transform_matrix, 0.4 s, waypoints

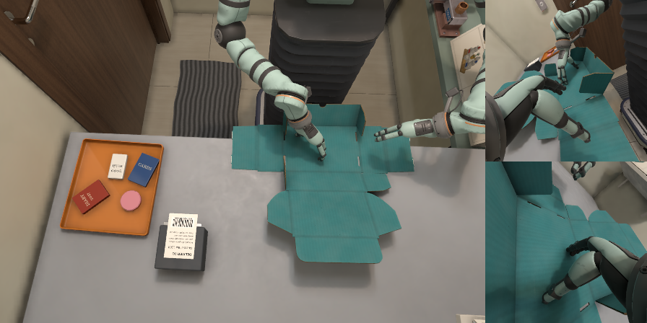R 412 -34 864, 1 0 -100, 68 73 1, 81, tips 13 -11 103, 18 89 104, 4 90 105. L 399 185 949, -21 -17 -96, -28 95 -11, 81, tips 13 11 103, 18 -89 104, 3 -89 106. Base. Camera 797 -204 1779, -33 -3 -94, -6 100 -1
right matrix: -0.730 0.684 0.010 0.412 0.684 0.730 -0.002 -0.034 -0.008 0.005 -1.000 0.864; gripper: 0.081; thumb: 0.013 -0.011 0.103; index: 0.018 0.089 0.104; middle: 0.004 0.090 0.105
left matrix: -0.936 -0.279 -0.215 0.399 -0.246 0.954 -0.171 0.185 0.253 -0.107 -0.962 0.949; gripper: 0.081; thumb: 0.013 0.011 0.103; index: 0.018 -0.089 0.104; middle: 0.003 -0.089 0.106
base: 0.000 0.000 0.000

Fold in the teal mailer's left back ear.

right matrix: -0.732 0.680 -0.031 0.408 0.681 0.731 -0.037 -0.037 -0.002 -0.048 -0.999 0.852; gripper: 0.073; thumb: 0.013 -0.010 0.103; middle: 0.005 0.070 0.108
left matrix: -0.735 -0.609 -0.297 0.417 -0.511 0.786 -0.347 0.207 0.445 -0.104 -0.890 0.942; thumb: 0.013 0.010 0.104; index: 0.018 -0.088 0.105
base: -0.001 0.000 0.000
